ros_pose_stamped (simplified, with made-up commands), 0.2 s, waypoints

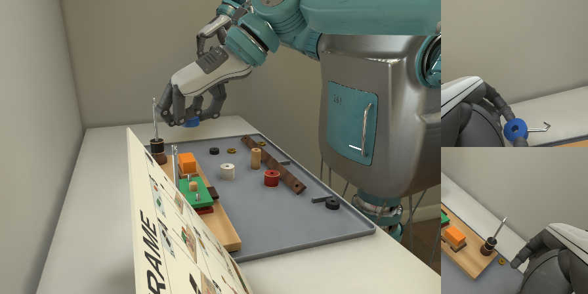R 468 -201 267, -3 19 -98, 99 15 0, 27, tips 15 17 124, 15 76 125, 6 43 74. L 621 209 228, 10 -39 -92, -96 -28 1, 15, tips 17 -26 107, 17 -66 108, 6 -45 65. Base. Camera 708 698 384, -26 -89 -37, -96 28 -1
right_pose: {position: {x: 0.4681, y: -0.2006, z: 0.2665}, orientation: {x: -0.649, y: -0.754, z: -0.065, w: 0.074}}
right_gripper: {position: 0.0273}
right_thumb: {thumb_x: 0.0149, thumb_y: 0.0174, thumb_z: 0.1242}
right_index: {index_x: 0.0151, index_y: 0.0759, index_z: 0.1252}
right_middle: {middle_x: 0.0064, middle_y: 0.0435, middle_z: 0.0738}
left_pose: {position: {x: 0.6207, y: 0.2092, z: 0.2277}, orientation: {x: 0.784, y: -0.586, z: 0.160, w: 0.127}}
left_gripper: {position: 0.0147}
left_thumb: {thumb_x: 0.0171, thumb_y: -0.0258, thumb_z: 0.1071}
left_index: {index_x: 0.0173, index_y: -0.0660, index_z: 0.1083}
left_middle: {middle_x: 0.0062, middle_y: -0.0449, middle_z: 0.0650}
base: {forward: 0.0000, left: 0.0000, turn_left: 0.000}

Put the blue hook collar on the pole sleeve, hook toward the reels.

right_pose: {position: {x: 0.4680, y: -0.2007, z: 0.2666}, orientation: {x: -0.649, y: -0.754, z: -0.065, w: 0.074}}
right_thumb: {thumb_x: 0.0150, thumb_y: 0.0173, thumb_z: 0.1242}
right_index: {index_x: 0.0152, index_y: 0.0754, index_z: 0.1252}
right_middle: {middle_x: 0.0064, middle_y: 0.0437, middle_z: 0.0737}
left_pose: {position: {x: 0.6408, y: 0.2226, z: 0.2286}, orientation: {x: 0.830, y: -0.521, z: 0.168, w: 0.108}}
left_gripper: {position: 0.0000}
left_thumb: {thumb_x: 0.0165, thumb_y: -0.0278, thumb_z: 0.1059}
left_index: {index_x: 0.0179, index_y: -0.0609, index_z: 0.1063}
left_middle: {middle_x: 0.0062, middle_y: -0.0449, middle_z: 0.0652}
base: {forward: 0.0000, left: 0.0002, turn_left: 0.000}
